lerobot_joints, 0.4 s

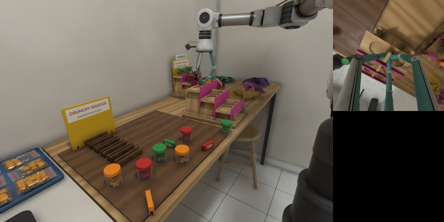R joints 71 67 -69 86 -94 91 -76, 525 -391 172, 0 7 -100, 7 -99 -7, 6, tips 0 -14 199, 5 6 196, -5 6 196. Torso joints 413. Base. Camera 73 414 370, 62 -70 -36, -76 -65 -6
{"j1.pos": 70.8, "j2.pos": 67.2, "j3.pos": -68.8, "j4.pos": 86.4, "j5.pos": -94.3, "j6.pos": 90.9, "j7.pos": -76.4, "grip.pos": 4, "thumb_x.pos": 0.0, "thumb_y.pos": -14.2, "thumb_z.pos": 198.7, "index_x.pos": 4.5, "index_y.pos": 5.6, "index_z.pos": 196.4, "middle_x.pos": -4.8, "middle_y.pos": 5.5, "middle_z.pos": 196.4, "t1.pos": 412.9, "forward.pos": 0.0, "left.pos": 0.0, "turn_left.pos": 0.0}

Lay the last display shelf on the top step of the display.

{"j1.pos": 70.5, "j2.pos": 67.2, "j3.pos": -68.8, "j4.pos": 86.4, "j5.pos": -94.3, "j6.pos": 90.7, "j7.pos": -76.5, "grip.pos": 5, "thumb_x.pos": 0.0, "thumb_y.pos": -15.2, "thumb_z.pos": 198.7, "index_x.pos": 5.0, "index_y.pos": 5.7, "index_z.pos": 196.9, "middle_x.pos": -5.3, "middle_y.pos": 5.6, "middle_z.pos": 196.9, "t1.pos": 412.8, "forward.pos": 0.0, "left.pos": 0.0, "turn_left.pos": 0.0}
